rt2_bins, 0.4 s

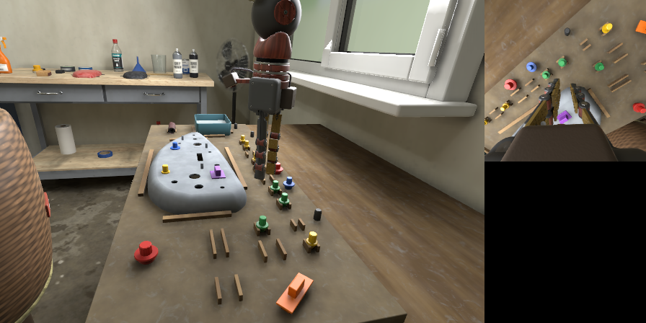R 576 -209 103, 0 1 -100, -85 -53 -1, 23. Base. Camera 236 -586 326, 56 73 -39, 81 -59 5

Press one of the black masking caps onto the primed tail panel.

0 146 92 126 127 127 218 211 128 128 128
